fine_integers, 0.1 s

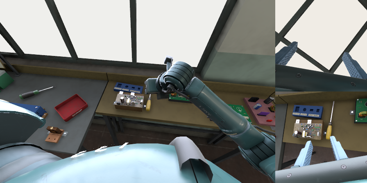R 447 75 1000, 42 35 -84, 48 -87 -12, 44. L 410 423 1373, 93 7 -37, -24 86 -44, 110. Base. Head 19 48. Camera 104 26 1380, 63 22 -75, 33 -95 0
44747,7473,100032,-27158,-6442,-7425,4369,40976,42251,137339,-5540,18782,-2740,11000,0,0,0,3329,8414

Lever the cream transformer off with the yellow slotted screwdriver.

45551,8179,96599,-28512,-5245,-6347,4369,41110,42195,136658,-8091,18203,-4477,7000,-2,-24,0,3334,8411
